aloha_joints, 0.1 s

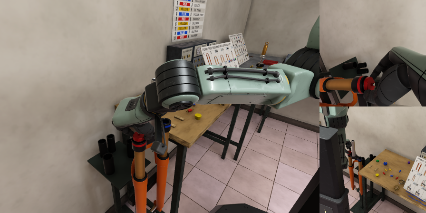R joints -43 5 91 -43 -81 28, 517 204 306, 5 -49 -87, 99 11 0, 16, tips 19 32 148, 21 81 150, 8 52 84, -13 48 74. Torso joints 819. Base. Camera 300 551 622, 35 -80 -48, -91 -42 3
[-0.756, 0.095, 1.592, -0.758, -1.411, 0.486, 0.14, 0.019, 0.032, 0.148, 0.021, 0.081, 0.150, 0.008, 0.052, 0.084, -0.013, 0.048, 0.074, 0.819, 0.000, 0.000, 0.000]

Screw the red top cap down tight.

[-0.763, 0.248, 1.390, -0.810, -1.647, 0.786, 0.01, 0.023, 0.062, 0.139, 0.025, 0.054, 0.141, 0.008, 0.052, 0.080, -0.013, 0.049, 0.071, 0.819, 0.000, 0.000, 0.000]
